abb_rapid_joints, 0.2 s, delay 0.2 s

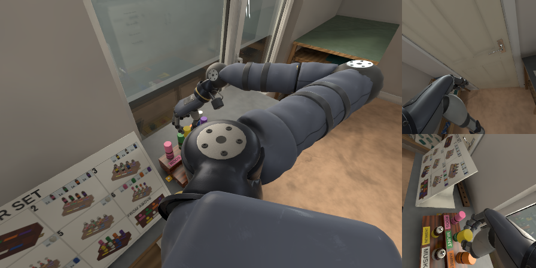R joints 84 138 -96 123 115 -50 -47, 219 -511 178, 0 -1 -100, 94 34 0, 20, tips 15 29 124, 25 64 125, 5 63 125, -10 42 56, -22 42 51. L joints 104 67 -53 113 88 -108 43, 440 320 475, 0 0 -100, -100 0 0, 96, tips 15 12 123, 21 -106 124, 4 -106 125, -13 -107 122, -28 -104 102. Torso joints 711. Base. Head -77 46. Camera 68 -78 623, 16 -68 -72, -97 -22 0
T_ROB_R: MoveAbsJ [83.5,138.2,-96.2,122.9,114.8,-49.9,-47.2], vmax, fine, tool0;
T_ROB_R: g_MoveTo 20.2;
T_ROB_R: Set_thumb [15.2,28.7,124.1];
T_ROB_R: Set_index [24.5,64.3,125.0];
T_ROB_R: Set_middle [5.4,63.3,125.0];
T_ROB_R: Set_ring [-9.9,42.2,55.9];
T_ROB_R: Set_little [-21.8,41.6,50.8];
T_ROB_L: MoveAbsJ [104.0,66.7,-53.3,112.9,87.6,-107.6,43.0], vmax, fine, tool0;
T_ROB_L: g_MoveTo 96.0;
T_ROB_L: Set_thumb [15.1,12.0,123.1];
T_ROB_L: Set_index [21.1,-105.7,124.2];
T_ROB_L: Set_middle [4.0,-106.2,125.3];
T_ROB_L: Set_ring [-12.5,-106.9,121.5];
T_ROB_L: Set_little [-28.1,-104.4,102.2];
Set_torso [710.9];
Set_base [0.0,0.0,0.0];
Set_head [-77.1,46.1];

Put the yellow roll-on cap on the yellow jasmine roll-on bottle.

T_ROB_R: MoveAbsJ [84.1,139.6,-103.1,130.0,112.3,-47.4,-53.1], vmax, fine, tool0;
T_ROB_R: g_MoveTo 5.5;
T_ROB_R: Set_thumb [17.9,56.4,113.4];
T_ROB_R: Set_index [22.1,50.4,120.2];
T_ROB_R: Set_middle [5.2,49.5,119.1];
T_ROB_R: Set_ring [-10.0,42.4,55.7];
T_ROB_R: Set_little [-21.1,40.8,51.4];
T_ROB_L: MoveAbsJ [104.0,66.7,-53.4,112.9,87.6,-107.6,43.0], vmax, fine, tool0;
Set_head [-77.0,46.1];
